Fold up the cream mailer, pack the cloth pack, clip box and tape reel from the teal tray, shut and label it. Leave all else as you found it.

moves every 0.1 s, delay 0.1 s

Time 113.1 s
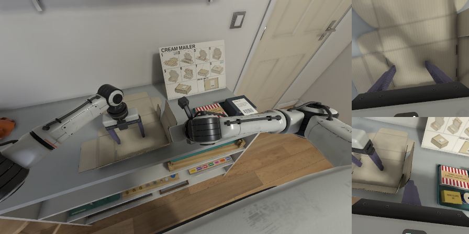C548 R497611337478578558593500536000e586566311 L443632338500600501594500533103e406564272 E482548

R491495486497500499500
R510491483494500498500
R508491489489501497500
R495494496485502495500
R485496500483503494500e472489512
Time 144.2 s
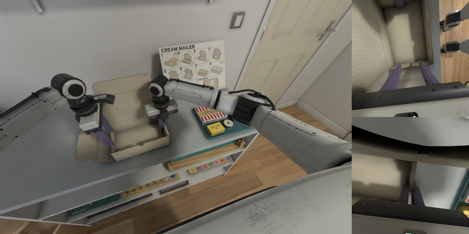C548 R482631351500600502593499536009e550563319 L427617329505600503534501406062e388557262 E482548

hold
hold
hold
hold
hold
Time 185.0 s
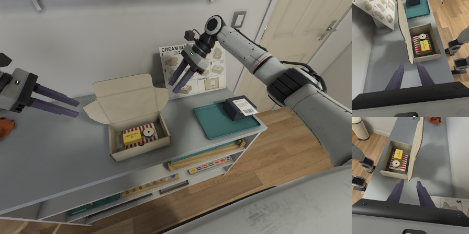C548 R493584374443581487464490593045e571547322 L403585340551581528536510407045e376547247 E482548

hold
R489514497495500498486 L509513505495500498485
R479525494491500497471 L518525509491501497470
R478528494493500497500 L520529510493501497500
R484524494497500498470 L516523507497500499481
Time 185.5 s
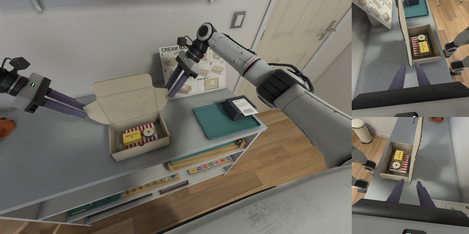C548 R487591372446582480464499593039e565548322 L408591342553582521535501406022e380548253 E482548

R490514495 L510514502
R495506498 L505507501
R498503500 L501503501500500500500
hold
hold
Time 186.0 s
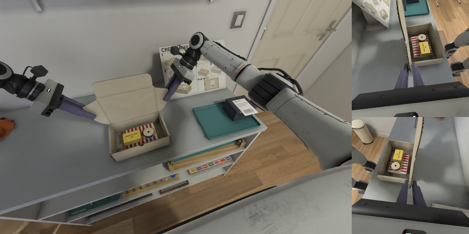C548 R483597371447582479464500593015e560551322 L412597344554582520535499406014e383551256 E482548

R500500500500500500486 L500499500500500500486
hold
hold
hold
hold
hold
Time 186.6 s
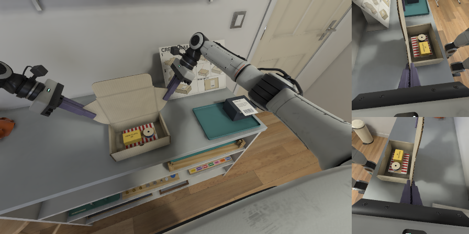C548 R483597371447582479464500593003e560551322 L412597344554582520535500406002e383551256 E482548

R500499500500502500500 L500500499500499500500
R500500498500508500500 L501500498500492500500
R501500495500515500500e531509494 L503500496500485500500e485503477
R502499493500518501500e535509492 L504500494500482500500
R501499493500518501500e530508492 L504500494500482500500
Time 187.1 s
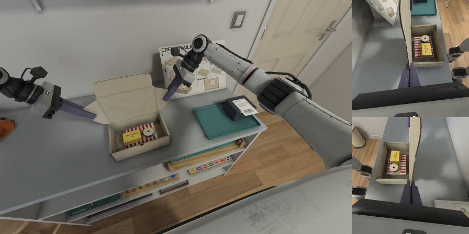C548 R483597370444582488480500598002e567553321 L413597342550582529550500413002e379552250 E482548

R500500493499517500500 L504500494499482499500
R499500493499518500500 L504500495499482499500
R499500493500518500500 L505500495499482499500
R499500493500518501500 L506500496500482499500
R499500493500518501500 L506500496500482500500
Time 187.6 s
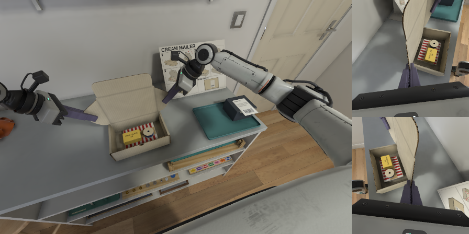C548 R483597366443582509514500599002e580556317 L415597340537582544577500436002e373553238 E482548

R498500494500518501500 L506500496500482499500
R497500494500518501500 L506501496500482499500
R497500493500518501500 L506501497500483499500
R497500493501517501500 L507501497501483499500
R497501494501517501500 L507501497501482500500
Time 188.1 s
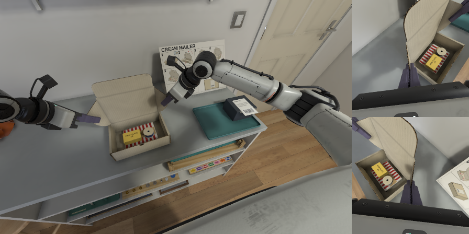C548 R482597362449581529548498588002e585558315 L418597338519581556594501466002e371554234 E482548

R497501494501517502500 L507501497502482500500
R496501494502517502500 L507502497502483499500
R496502493502518502500 L507502497503483499500
R496502493503517503500 L508503497504483499500
R496502493504517504500 L508503498505483499500
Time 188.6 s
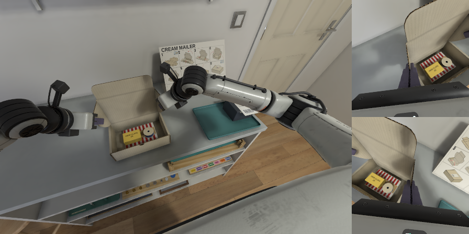C548 R481598359460577549575497566002e581562315 L422598336498577563600503500002e374558237 E482548

R496502494504517504500 L508503498505484499500
R496503494505516505500e484511499 L507504497506485499500e512512512
R496504493506515505500 L507505497508485499500e513513511
R497505492508513506500 L507506496510486500500
R498507492509511507500 L507507495511488501500
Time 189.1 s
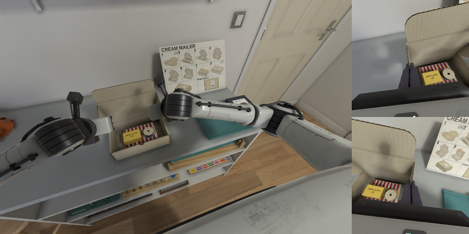C548 R479599355472568568592499539002e572569314 L426599335476568570595501532002e380565244 E482548

R500508492512508507500 L506509494514492502500
R502510492515504507500 L504511493515497504500
R503511493516501506500 L503512492516500505500
R503511494516499505500e511512487 L502512492515501506500
R503511495516497504500e513508489 L501512493514503507500
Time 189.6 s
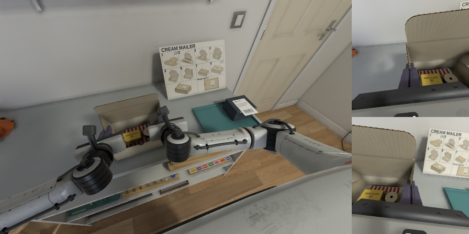C548 R479604351471542586595503531002e572580307 L428604331464542583591497541002e385576241 E482548

R504510496515496502500 L501511494512505508500
R503506497509497500500 L501507496507504505500
R501502499
hold
hold
L500502500500501500524
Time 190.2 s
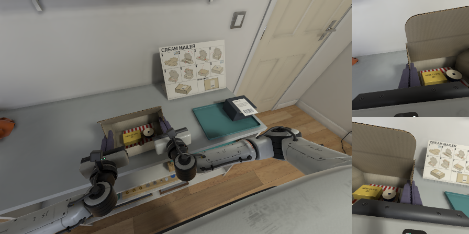C548 R481608349465525590593500536002e577583303 L428608329466525590593500536002e385580234 E482548

hold
hold
L500501500499500499500
hold
R499501500500500500500
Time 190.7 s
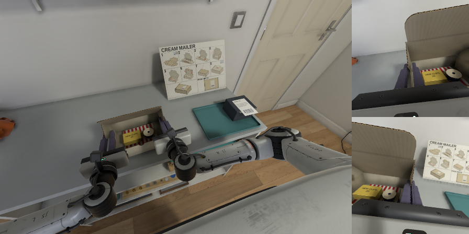C548 R481608349465526590593500536002e577583303 L428608329466526590594500535025e385580234 E482548

L500500499496500499500
L502501495489500496500e495492505
L503501491485500494500e494489507
L503501490483500494500e495489508
L503501490483500494500e497490509
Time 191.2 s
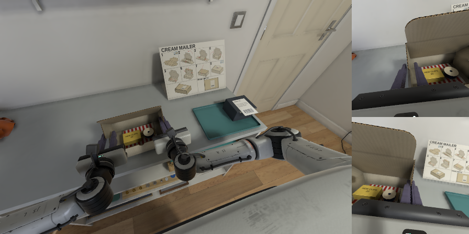C548 R480608349466526590593500536002e577583303 L429608327468540586594500535026e384577235 E482548

L504501489483500493500e498490509
L504501489482500493500
L504500489482500493500
L503499488483501494500
L499498486483502495500
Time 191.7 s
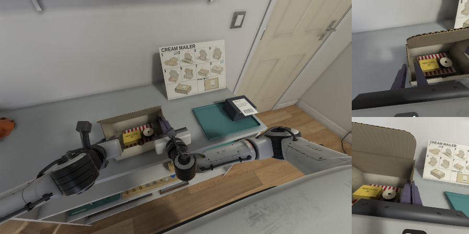C548 R480608349466526590593500536002e577583303 L431608321475569568594499535026e382572240 E482548

L488494485486506498504
L474489485490512502500
L471484489493515504510
L480478498494516505500
L489475505493516505507
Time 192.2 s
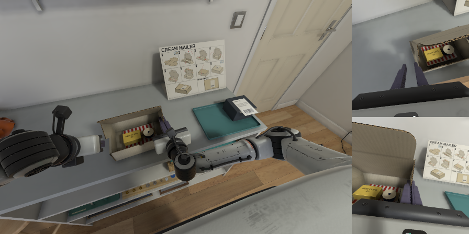C548 R480608349466526590593500536002e577583303 L423603313485583553598506519036e374561234 E482548

L493474509493516505500
L495474510493516505507
L496474511493517504500
L496473511494517504507e501481513
L495473511494516505500e502481515
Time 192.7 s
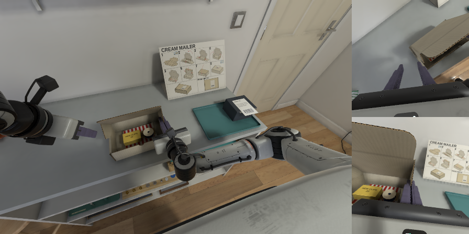C548 R480608349465526590593500536002e577583303 L419589318493589545598515486050e372551237 E482548

L496474511494516505506
L498475511494516505500
L502478511494516505504
L506482511494516505500
L512486512494516505500
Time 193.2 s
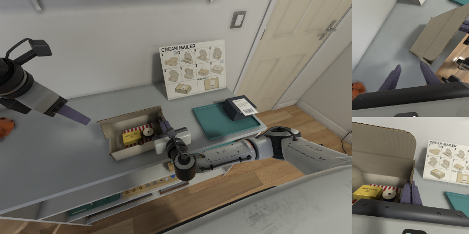C548 R480608349465525590593500536002e577583303 L418574323498593536587520455067e375542247 E482548

L519491512494516505500
L526496513494516505500e519480527
L530499514494516505500e521480526
L531499514494516505500e525482526
L532501513494516504500e526480524
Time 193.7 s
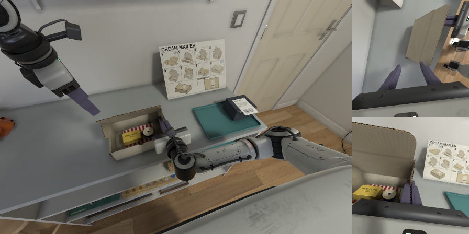C548 R480607349465525590593500536002e577583303 L429570330498597524566519428067e385533262 E482548

L533501513495516504500
L533500514495517505500
L537501514495514504500
L544506512497509503500
L539510504499505501500
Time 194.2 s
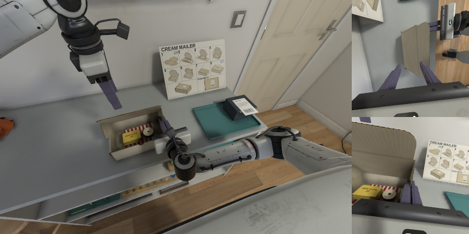C548 R480607349465525590593500536002e577582303 L446570337496599515542515410067e403525276 E482548

L525515492500502500500
L512520486
L507524487
L504528493501500500500
L502531499502500500500e492512497
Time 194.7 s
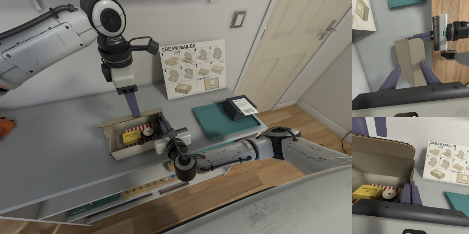C548 R481607349465524591593500536002e577583303 L461578335495599512535513407067e409530279 E482548

Re499498500 L499530505503499500495e495512497
R500500500 L496528512503499501500
L495523514503500501487
L495514513505500501500
L497507507507499501487
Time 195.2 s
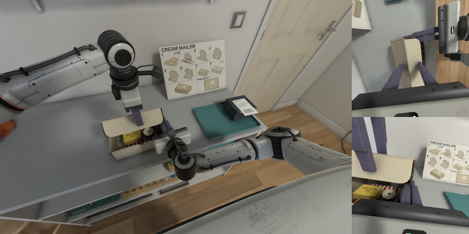C548 R481608350466525591594500535002e577583303 L460593337493599515534517408055e408536279 E482548

L500504500506499501500
L501502498504499501497
hold
hold
hold
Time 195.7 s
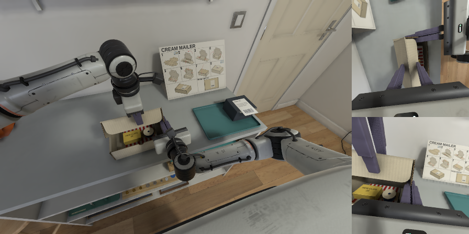C548 R481608350466525591594500535002e577583303 L460594338491597523535525410041e406537278 E482548

R499500499499499500528
hold
hold
hold
hold
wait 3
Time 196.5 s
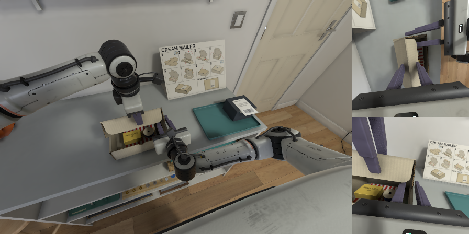C548 R480608349465526590593500536030e577583303 L460594338491597523535525410041e406538278 E482548

R504502491498500499500
R512505474494500498500e508501495 L500501500
R521504473492496496500e523491497
R530498490494490493500
R536493504495486492503
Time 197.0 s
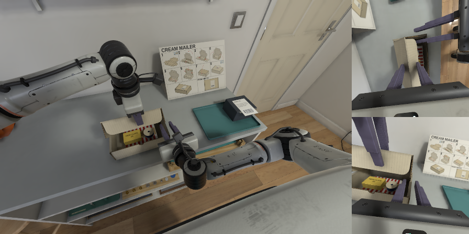C548 R487609341463535586591499540030e582582302 L460594338491597523535525410041e406538278 E482548

R538489510496484492500
R537489511497483492504
R537489511496484493500
R529491508497488495500
R514495504499494498500
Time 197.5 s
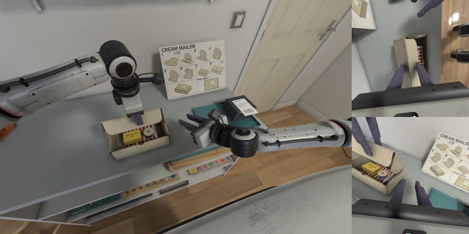C548 R507603346446547570575490565034e614554294 L460594338491597523535525410041e406538278 E482548

hold
hold
hold
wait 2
R502498502495495496497e502486501 L501506497504500502500
R503496505490490493497 L502511494509500504500
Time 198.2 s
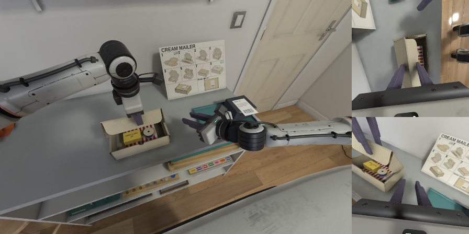C548 R509603346444548568573490568034e618549291 L460594338491597523535525410041e406538278 E482548

R503492506489489493500 L502513493511500504500
R501492506490489493500e499479505 L502513494511500503500
R498492506490489493500e495481510 L502514494511500503500
R497492506490488492497 L501515495511500504500
R497491506489486490500 L501516495512500505500
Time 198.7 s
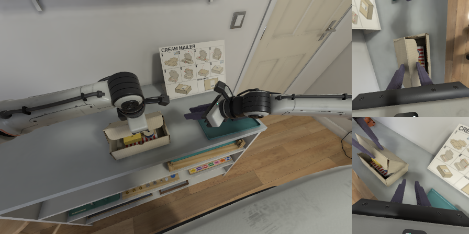C548 R510599350441566546557495582031e619537293 L461600334484589542532545417041e403541276 E482548

R497490507488485488496 L501518495513500505500
R497488506488484487500 L501519495514500505500
R498487506489484486496 L501518496514500505500
R498487507490484485500 L501511497508500503500
R498488506491485486500
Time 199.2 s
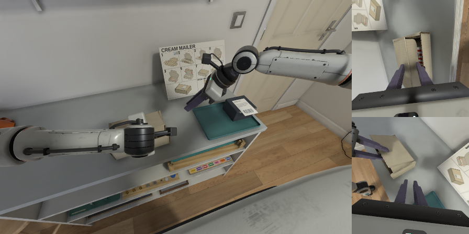C548 R509593353449585514531503595020e607530305 L462609331476573564526568432041e405548276 E482548

R499493503495491492500
hold
hold
hold
L501502496493500497514
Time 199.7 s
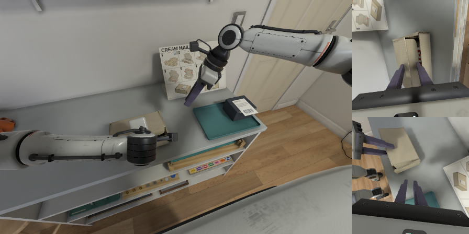C548 R508589355460592500518508598020e597527312 L462609331476572565526569433041e405549276 E482548

L502503493485500495526
L503503492482500494500e494492499
L503502492483501494523
L503503492483501493500
L503504492483500493500
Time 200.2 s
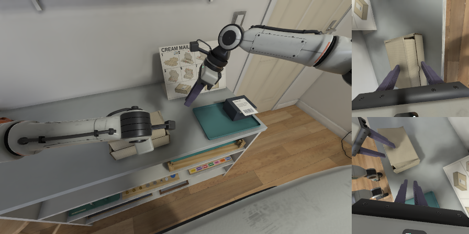C548 R508589355460592500518508598020e598527312 L464610327483587546530549418075e403546275 E482548

L502508493482500494500
L502510494483500494500
L502511496487500495500
L501512498492500497500
L501512498494500498500
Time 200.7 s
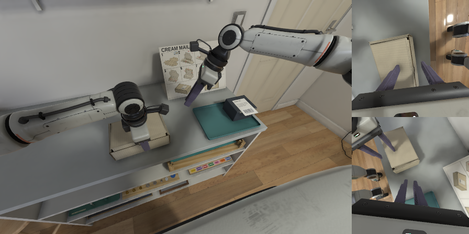C548 R508589355460592500518508598020e598527312 L465614325494598517534519408075e404548275 E482548

L500508499494500498500
L495490502496500498500
L488471506499500497500
L476468513502500496500
L467475518503500494500
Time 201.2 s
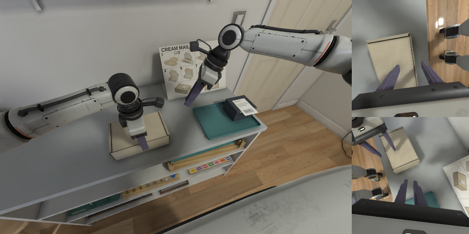C548 R508589355460592500518508598020e598527312 L462610325499600510535509407075e402547275 E482548

L463479520503499493500
L465480519502499493500
L479487512501500496500
hold
hold
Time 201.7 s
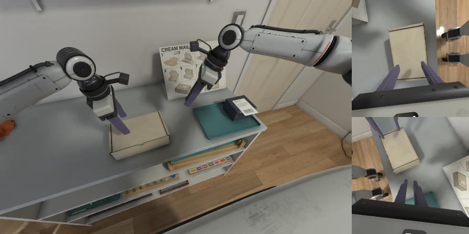C548 R509589355460592500518508598020e598527312 L446599334510599514536509407075e392543268 E482548

L500501500
B500500499
B500500491
B500500476
L502500500 B500500459
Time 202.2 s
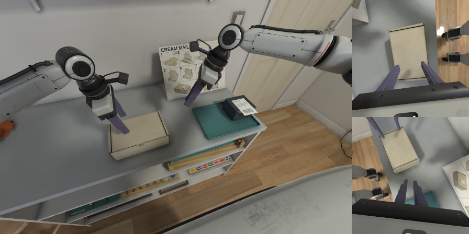C548 R509589355460592500518508598020e598527312 L446599334510599514536510407075e392543268 E482548

R502500500 B500500445
B500500437
R501500500 B500500435
L500500500 B500500439
B500500447
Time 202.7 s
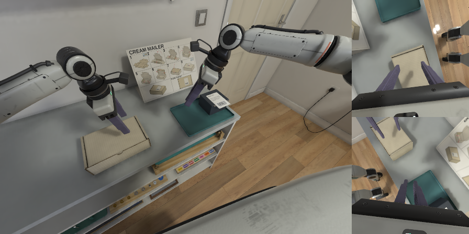C548 R509589355460592500518508598020e598527312 L446599334509599514536509407075e392543268 E482548

B500500459
B500500475
R499500500 L499500500 B500500491
R498500500500500499500 L498500499
Le497496498
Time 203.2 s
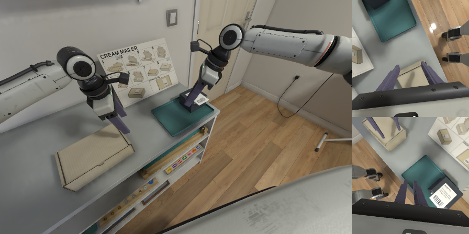C548 R509589355459591500518508598020e598527312 L446599334509599514536509407075e392543268 E482548

hold
hold
hold
hold
R510506506510496497503
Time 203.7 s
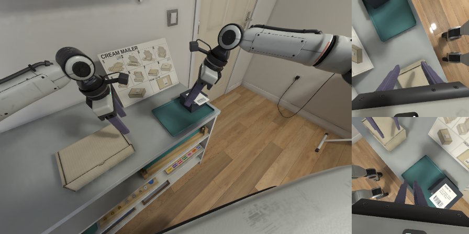C548 R509589355460592500518508598020e597527312 L446599334509599514536510407075e391542267 E482548

R521512512521491494505
R525513514525490494500
R523513514525490495507
R522513513525490496500
R522512513525490497500
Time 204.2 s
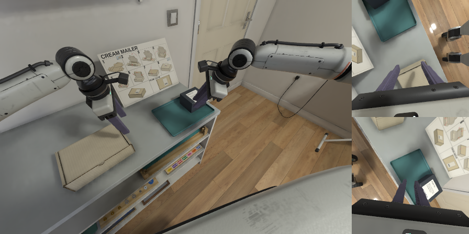C548 R519595362466589531501468595027e607529306 L446599334509599514536510407075e391542268 E482548

R521511513525490498500
R521511513525490499504
R520509513525490500500
R520508513525491501500
R516506510521492501500
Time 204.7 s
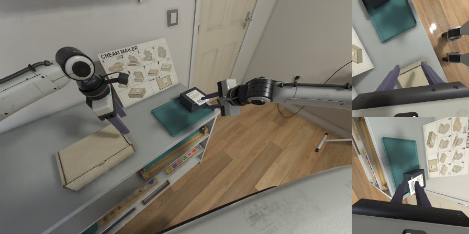C548 R531601369459567562485428568031e620535292 L446599334509599514536510407075e391542268 E482548

R513505507516493501500
R512504507515494502500
R511503507514495502505
R509504504512496501500
R508503504510496501500
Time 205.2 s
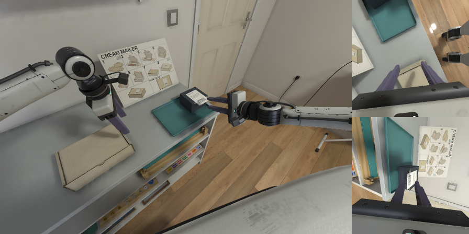C548 R538604373449545573481411541031e625539283 L446599334509599514536510407075e391542268 E482548

R507503504510496502500
R507503504510496502500e501509495
R504503502508496502500
hold
hold
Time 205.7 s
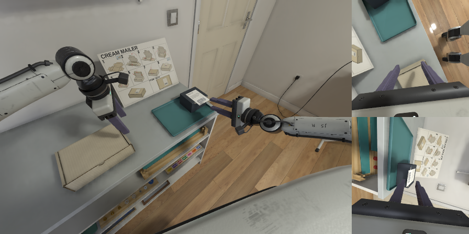C548 R541606374442531575481405525036e625543281 L446599334509599514536510407075e391542268 E482548

hold
hold
R497508507505501503500
R493515514510501507495
R490515516509500507500
R488511517507500505490
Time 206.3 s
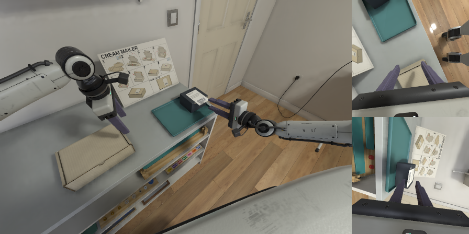C548 R539609377442522578486403518036e623548284 L446599334509599514536510407075e392542268 E482548

R487508517505500504500
R488505516503500502500
R494502510
R498500503500501500500
hold
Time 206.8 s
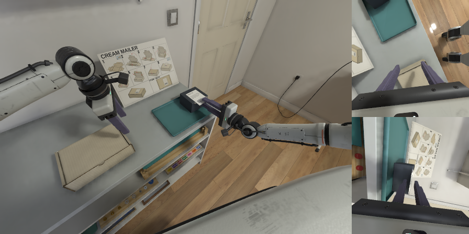C548 R533613385440512579492401510026e616558290 L446599334509599514536510407075e392542267 E482548

hold
hold
R501501500500500500474
hold
R500500500
hold
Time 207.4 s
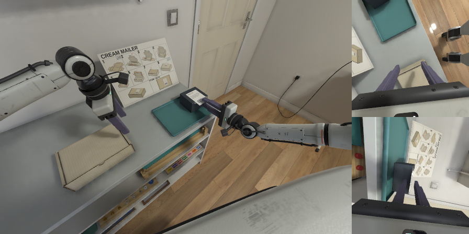C548 R534613385441512579493401510018e616558290 L446599334509599514536510407075e391542268 E482548

hold
hold
hold
hold
R500489500 L489500497499488500490
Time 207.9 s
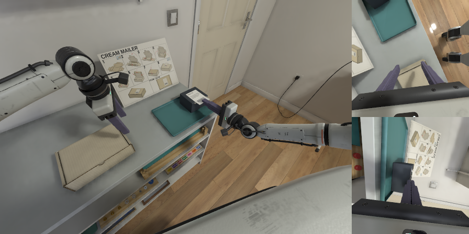C548 R533612385441511580493401509000e616558290 L446599334509599514536510407075e391542268 E482548

R499475499 L479500493499476500483
R493465495 L475499490499473500500
R486468490 L476499490499473499479
R473480483500499500500 L476500491498473499500
R461492475 L475501491498473499494
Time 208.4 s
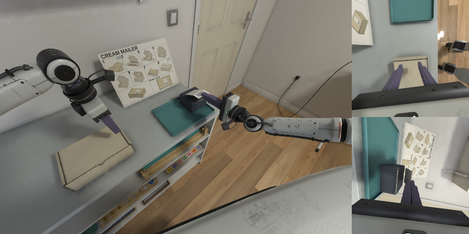C548 R529599382441512580492401510000e619552288 L434599330504599515573508432053e386542262 E482548

R456499471 L476501491498472499500
R456501471500499500500e486514513 L476501491499472499494e491497488
R456502471e483515514 L476500491499473499500
R456501471501499500500e480519514 L476500491499473499494
R456502471 L476500491499473499500
